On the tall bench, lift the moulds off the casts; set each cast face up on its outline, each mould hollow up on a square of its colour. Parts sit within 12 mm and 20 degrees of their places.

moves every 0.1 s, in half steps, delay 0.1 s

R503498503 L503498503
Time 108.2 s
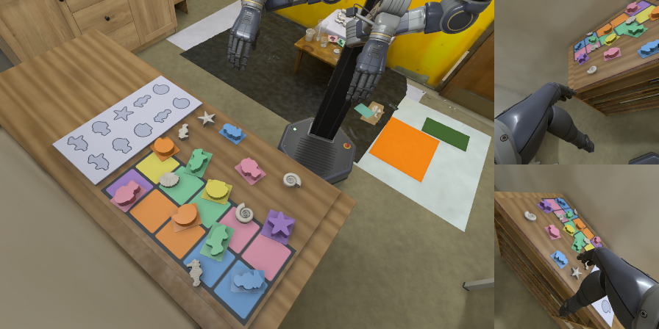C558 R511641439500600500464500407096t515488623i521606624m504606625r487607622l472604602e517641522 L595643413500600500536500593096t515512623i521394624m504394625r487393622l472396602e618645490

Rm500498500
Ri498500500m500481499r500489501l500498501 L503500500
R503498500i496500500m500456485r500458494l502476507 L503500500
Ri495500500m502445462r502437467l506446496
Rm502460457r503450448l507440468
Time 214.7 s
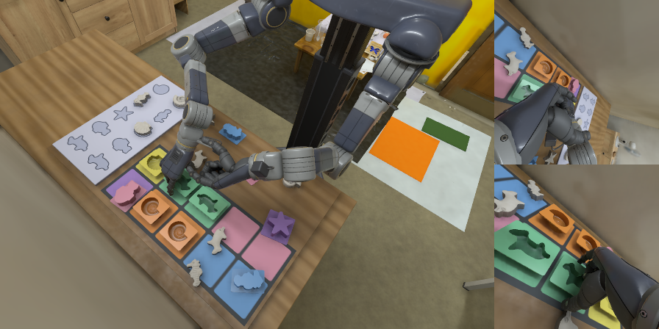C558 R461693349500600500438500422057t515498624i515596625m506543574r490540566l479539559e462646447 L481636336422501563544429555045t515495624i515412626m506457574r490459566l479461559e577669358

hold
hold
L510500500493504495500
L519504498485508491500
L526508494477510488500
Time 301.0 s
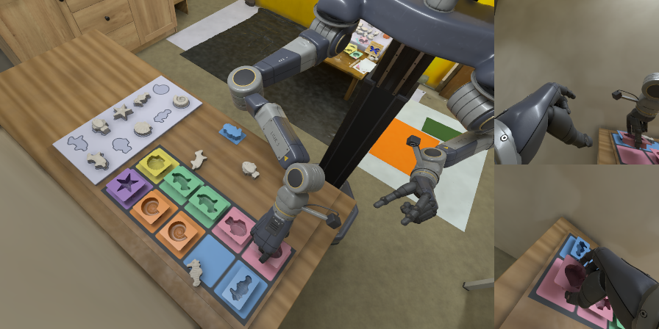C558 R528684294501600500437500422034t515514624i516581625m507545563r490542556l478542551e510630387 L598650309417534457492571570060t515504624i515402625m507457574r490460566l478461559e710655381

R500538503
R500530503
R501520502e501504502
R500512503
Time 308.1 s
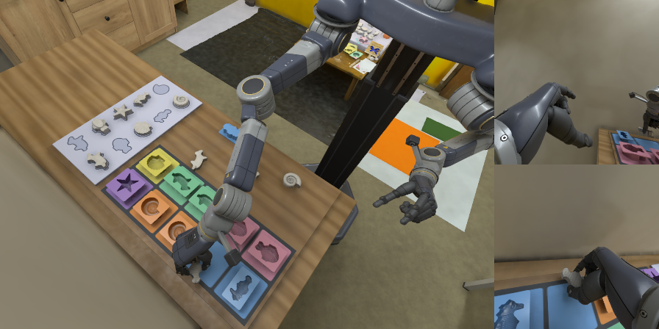C558 R480681282508597477406500466016t515525624i515566626m507544565r490542557l478541552e513628382 L598650309417534457492571570060t515504624i515402625m507457574r490460566l478461559e710655381

R520476528500466500500
R526488533500462500500
R532492536499462498500
R533496538499464498500
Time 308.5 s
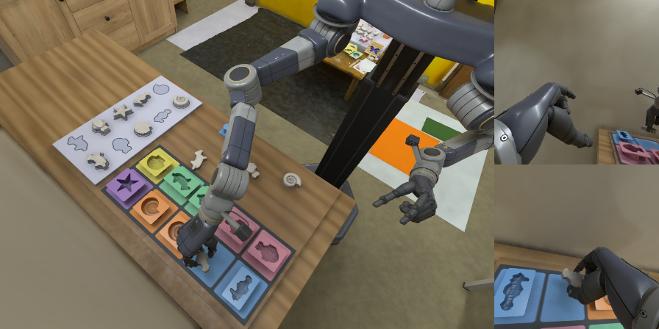C558 R485678288514597480419500442015t515525624i515566626m507545565r490542557l478541552e505631394 L598650309417534457492571570060t515504624i515402625m507457574r490460566l478461559e710655381

R532496536500464500500t501506499i500494499
R532496536500462500500t501504499i500496499m500500501r499500501l501500501e481508544
R532498536502462499500m500499502r500500502l501499502
R533498538502462499500r500499502
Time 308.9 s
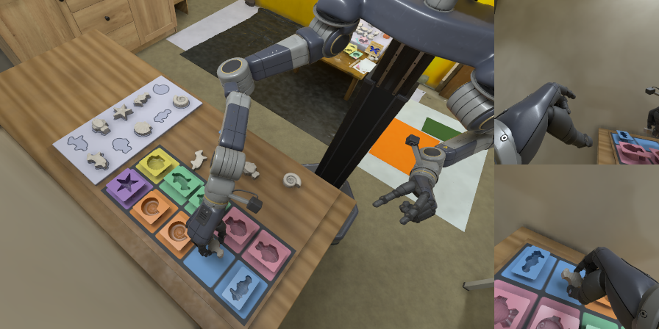C558 R492677296519597485438500422016t515525624i515567626m507544566r490542558l479541553e501633404 L598650309417534457492571570060t515504624i515402625m507457574r490460566l478461559e710655381

R535496536499462498500m500500502
R532496536499464498500
R532496536500464500500
R532496536500462500500
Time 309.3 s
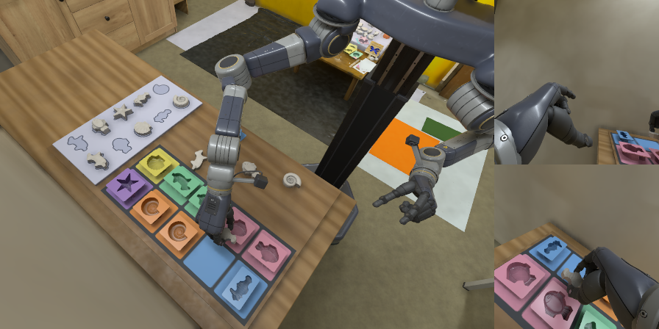C558 R500677304523597490462500408016t515525624i515567626m507544567r490541560l479540554e500637412 L598650309417534457492571570060t515504624i515402625m507457574r490460566l478461559e710655381

R535498536500462500500e496506521
R533496535502462499500
R532496536502462499500
R535496536500464500500
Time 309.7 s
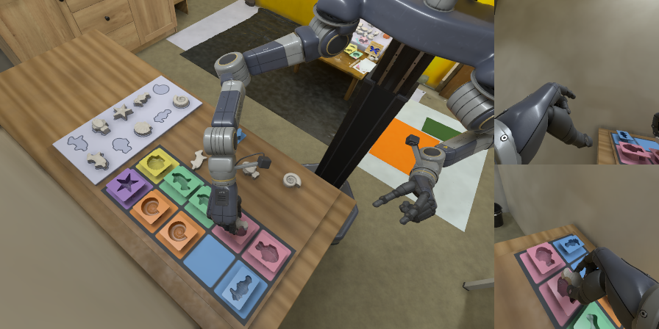C558 R507677312525597498490500401016t515525624i515567626m507544567r490541560l479540554e499639416 L598650309417534457492571570060t515504624i515402625m507457574r490460566l478461559e710655381

R535496536500464500500
R533498535500462500500
R533496535500462500500e499502506
R533496535500464500500e498498507
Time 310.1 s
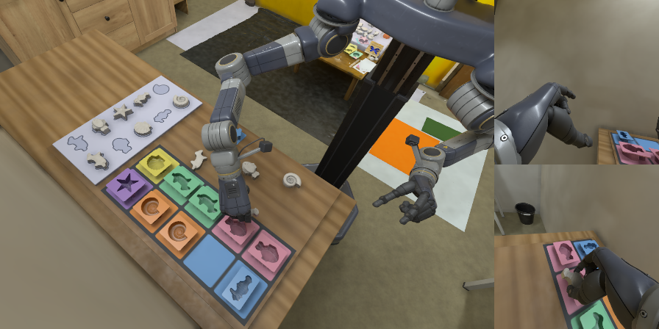C558 R514676320524597504518500402016t515525624i515567626m507544567r490541560l479540554e499640419 L598650309417534457492571570060t515504624i515402625m507457574r490460566l478461559e710655381

R532496536500464500500
R535496536502462499500
R535496536502462499500
R535498536500462500500t499504500m500500501r500500501l500500501
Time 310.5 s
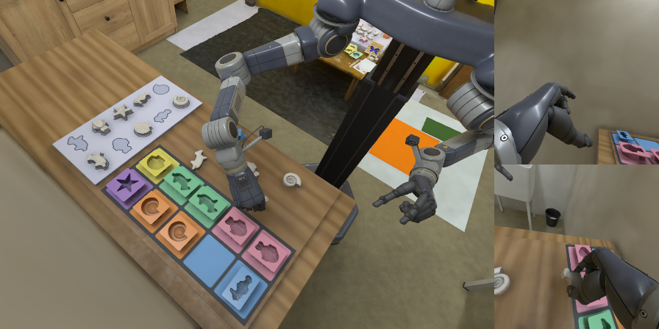C558 R521676328522597511544500410016t515525624i515567626m507544567r490541560l479540554e500641419 L598650309417534457492571570060t515504624i515402625m507457574r490460566l478461559e710655381

R535498536500464500500
R535496536500464500500
R535496534500462500500e499494493
R532498530500462500500e498492488
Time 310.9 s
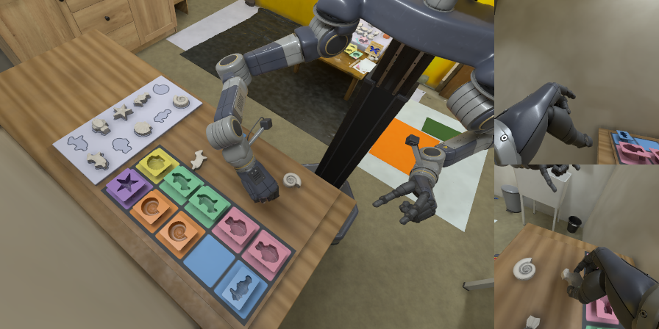C558 R528675335518597516568500427016t514525625i515567626m507544568r490541561l479540555e500641419 L598650309417534456492571570060t515504624i515402625m507457574r490460566l478461559e710655381

R527498527502464499500e499492486
R520498522502470499500
R514496514500478500500
R508498509500488500500
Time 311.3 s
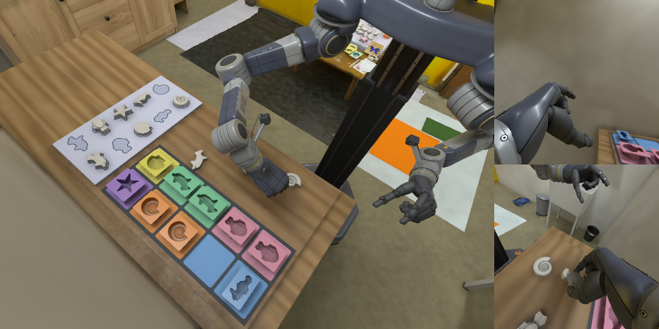C558 R532675340514597520583500444016t514525625i515567626m507544568r490541561l479540555e500640417 L598650309417534456492571570060t515504624i515402625m507457574r490460566l478461559e710655381

hold
hold
hold
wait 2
B500496500
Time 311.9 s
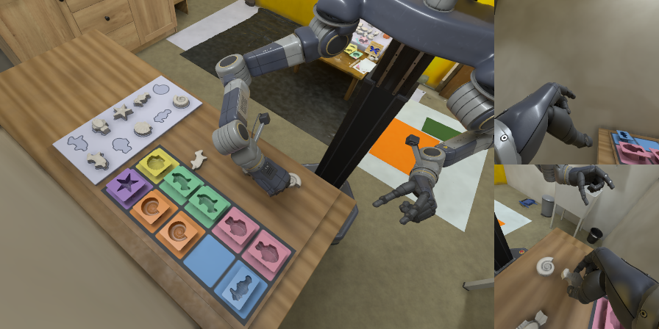C558 R533675340514597521584500445016t514525625i515567626m507544568r490541561l479540555e500640416 L598650309417534457492571570060t515504624i515402625m507457574r490460566l478461559e710655381

B500489500
Rt501504499 B500480500
B500472501
B500464501
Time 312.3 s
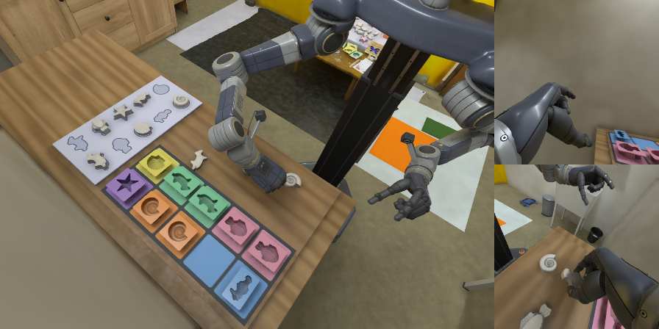C558 R527675345514597521584500445016t515525624i515567626m507544568r490541561l479540555e494640421 L592651314417534457492571570060t515504624i515402625m507457574r490460566l478461559e704655386

B500457500
B500452500
B501447501
B501441501
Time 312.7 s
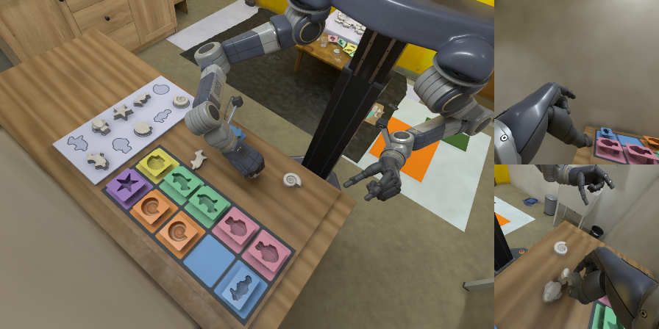C558 R511675358514597521584500445016t515525624i515567626m507544568r490541561l479540555e478640434 L576650327417534456492571570060t515504624i515402625m507457574r490460566l478461559e688655399

B500437501
B500434501
B501432501
R501498502 B501431500
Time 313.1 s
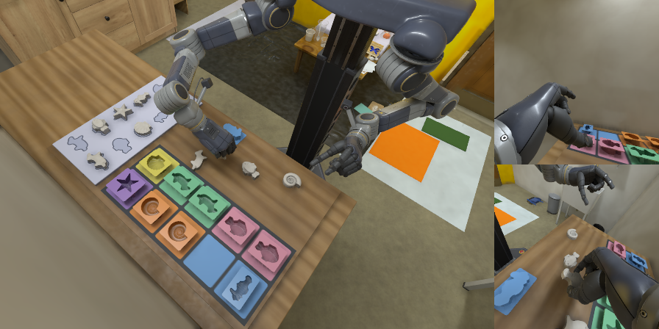C558 R488675375514597521584500446016t515525624i515567626m507544568r490541561l479540555e455640451 L554650345417534456492571570060t515504624i515402625m507457574r490460566l478461559e665655417

B500431500
B500432501
B500433501
B500436501
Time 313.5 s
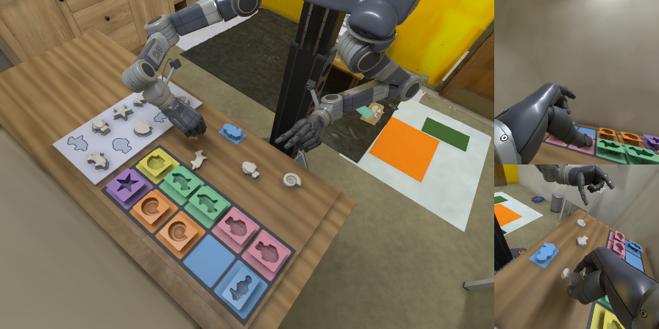C558 R465675394514597521584500446016t515525624i515567626m507544568r490541561l479540555e432640469 L530650363417534456492571570060t515504624i515402625m507457574r490460566l478461559e642655435

B500440501
B501445501
B501450500
B500456500
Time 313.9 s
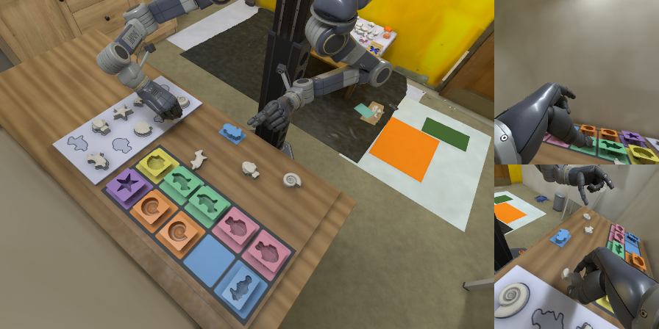C558 R445675409514597521584499446016t515525624i515567626m507544568r490541561l479540555e412640484 L511650379417534456492571570060t515504624i515402625m507457574r490460566l478461559e622655451

B500462500
B500469501
B500477501
B500486500
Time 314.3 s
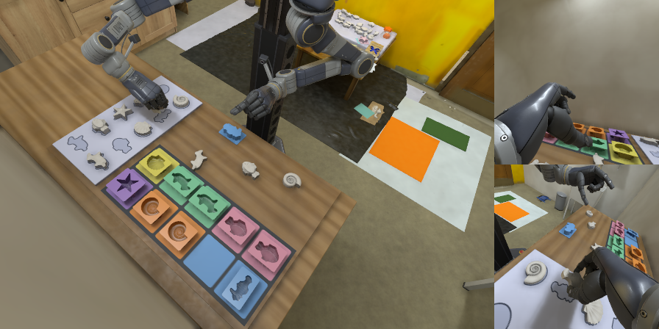C558 R434675418514597521584499446016t515525624i515567626m507544568r490541561l479540555e401640493 L500650388417534455492571570060t515504624i515402625m507457574r490460566l478461559e611655460

B500494500
hold
hold
hold
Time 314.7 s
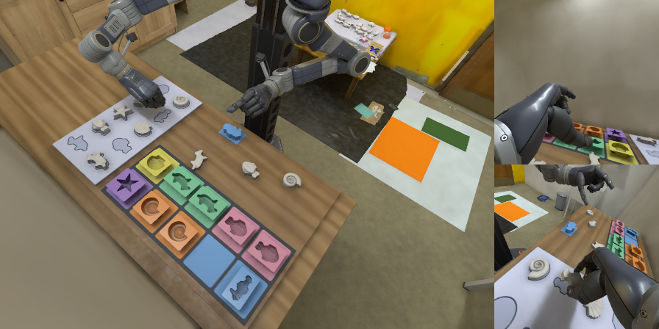C558 R434675418514597521584500446016t515525624i515567626m507544568r490541561l479540555e400640494 L499651388417534456492571570060t515504624i515402625m507457574r490460566l478461559e610655461

hold
hold
hold
hold
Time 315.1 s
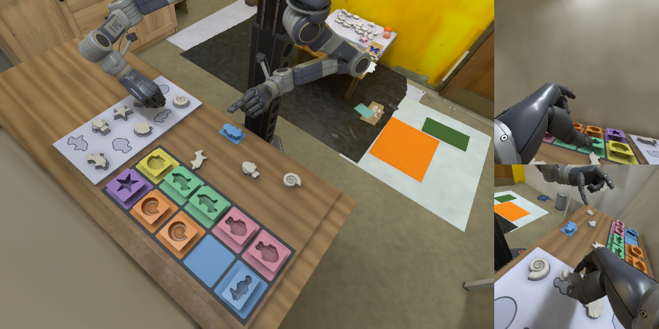C558 R434675418514597521584500446016t515525624i515567626m507544568r490541561l479540555e400640494 L499650388417534456492571570060t515504624i515402625m507457574r490460566l478461559e610655461

hold
R504514505
R505534506
R504548505
